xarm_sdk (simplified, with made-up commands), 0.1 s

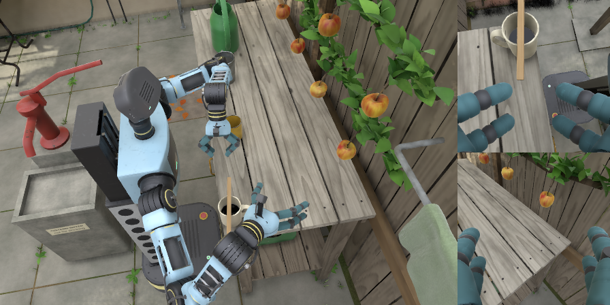R 418 -355 336, 65 65 -39, 74 -66 14, 112, tips 19 -66 131, 19 66 131, -19 66 131, -19 -66 131. L 284 -70 187, -9 -52 -85, -98 17 0, 38, tips 19 27 112, 19 -27 111, -19 -27 112, -19 27 111. Camera 281 -759 1124, 3 60 -80, 99 -15 -8
right.set_servo_cartesian([418.4, -355.3, 335.7, 160.8, -65.6, 66.2])
right.set_gripper_position(850)
right.move_thumb(18.6, -65.8, 131.2)
right.move_index(18.6, 65.7, 131.2)
right.move_middle(-18.6, 65.7, 131.2)
right.move_ring(-18.6, -65.7, 131.2)
left.set_servo_cartesian([284.3, -70.2, 187.1, 180.0, -31.9, -100.0])
left.set_gripper_position(292)
left.move_thumb(18.6, 27.5, 111.8)
left.move_index(18.6, -27.1, 111.4)
left.move_middle(-18.6, -27.3, 111.6)
left.move_ring(-18.6, 26.9, 111.4)

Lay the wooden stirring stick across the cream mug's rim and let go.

finish()
